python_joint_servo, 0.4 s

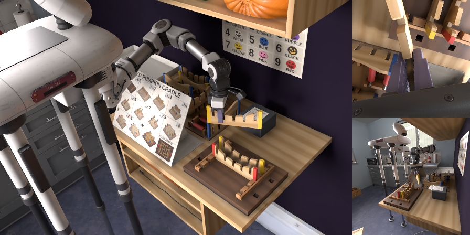R joints -5 107 87 114 74 86 -45, 503 -356 172, 0 0 -100, -90 -44 0, 9. Torso joints 676. Base. Camera -325 -1027 1034, 52 59 -62, 68 -72 -11
arm.servo_j([-0.090, 1.867, 1.522, 1.990, 1.283, 1.498, -0.786])
arm.gripper.move(0.009)
torso.move(0.676)
base.move(0.000, 0.000, 0.000)

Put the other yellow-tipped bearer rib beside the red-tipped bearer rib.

arm.servo_j([0.080, 1.860, 1.513, 2.001, 1.286, 1.502, -0.659])
arm.gripper.move(0.000)
